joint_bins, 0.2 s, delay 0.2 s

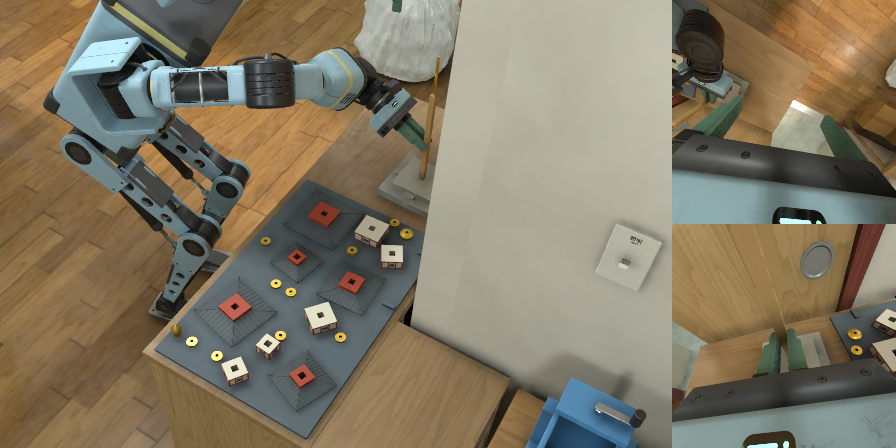R joints 143 5 -125 89 -132 76 117, 687 -62 904, 84 -27 -47, -30 -95 1, 11. L joints 151 22 -84 64 108 -115 48, 566 162 1130, 0 0 -100, 0 100 0, 110. Torso joints 316. Base. Camera 854 -1401 2143, -17 64 -75, 96 29 2

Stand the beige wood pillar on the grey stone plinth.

128 128 128 128 128 128 128 0 128 128 128 128 128 128 128 255 128 128 128 128
